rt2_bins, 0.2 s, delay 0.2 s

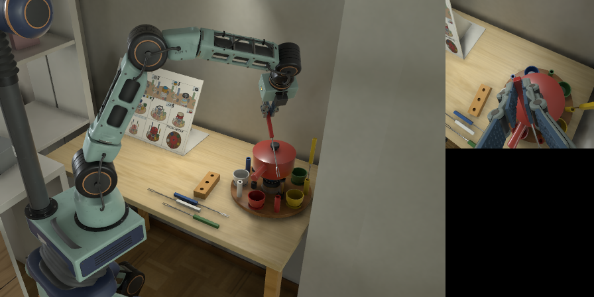R 560 -157 325, 35 43 -83, 81 -58 5, 11. Base. Camera -423 -888 997, 61 57 -56, 69 -72 1

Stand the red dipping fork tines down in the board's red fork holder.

0 112 110 125 150 112 116 255 128 128 128
